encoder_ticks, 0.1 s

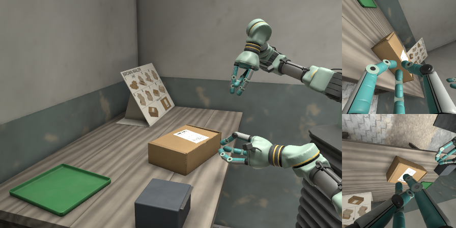R joints 112 69 -74 122 -114 117 152, 413 -304 1060, 34 19 -92, 63 68 37, 30, tips 0 34 130, 13 12 155, -15 8 156. L joints 64 33 -82 125 11 -52 -94, 532 -53 930, 68 -72 -14, 10 -10 99, 14, tips 0 15 147, 13 -7 147, -13 -8 146. Torso joints 255. Base. Camera 789 738 1286, -10 -95 -29, -99 11 0
3324,2831,1202,3433,756,3384,3775,30,0,34,130,13,12,155,-15,8,156,2776,2428,1118,3465,2168,1461,974,14,0,15,147,13,-7,147,-13,-8,146,255,0,0,2048

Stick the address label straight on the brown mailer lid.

done
